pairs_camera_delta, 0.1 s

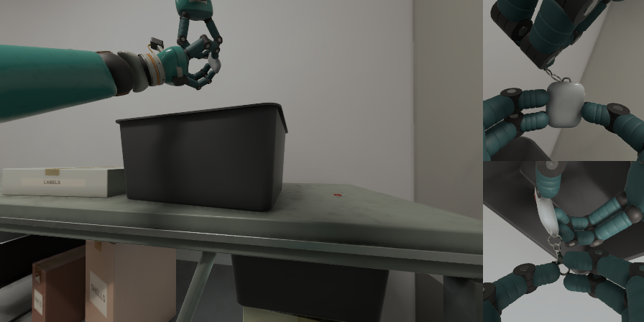R -108 -286 459, 6 88 48, -87 29 -41, 2, tips 0 -12 130, 12 8 131, -12 7 131. L -70 -257 431, 73 -42 55, 43 -34 -83, 29, tips 0 25 130, 12 -21 131, -12 -21 131. Camera 100, 0 -100 1

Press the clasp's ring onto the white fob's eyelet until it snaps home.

R: position x=+0 y=-2 z=-1 grip=-2 thumb thumb_x=+0 thumb_y=+5 thumb_z=-3 index index_x=+0 index_y=-5 index_z=-3 middle middle_x=+0 middle_y=-5 middle_z=-3 | L: position x=-1 y=+0 z=+1 rotation rx=-0.1 ry=+0.0 rz=-0.1 grip=-15 thumb thumb_x=+0 thumb_y=-11 thumb_z=-6 index index_x=+0 index_y=+8 index_z=-3 middle middle_x=+0 middle_y=+8 middle_z=-3
